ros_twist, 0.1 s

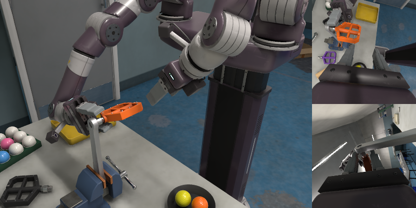R 531 18 253, -2 95 32, -21 31 -93, 37. L 413 105 314, 0 -64 -77, -100 0 0, 55. Base. Camera 816 496 614, -60 -62 -51, -72 69 1

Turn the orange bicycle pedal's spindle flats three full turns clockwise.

right_twist: {linear: {x: -0.001, y: -0.005, z: 0.001}, angular: {x: 0.00, y: 0.00, z: 0.00}}
right_gripper: {position: 0.041}
left_twist: {linear: {x: -0.001, y: -0.005, z: 0.001}, angular: {x: 0.00, y: 0.00, z: 0.00}}
left_gripper: {position: 0.055}
cmd_vel: {linear: {x: 0.000, y: 0.000}, angular: {z: 0.00}}
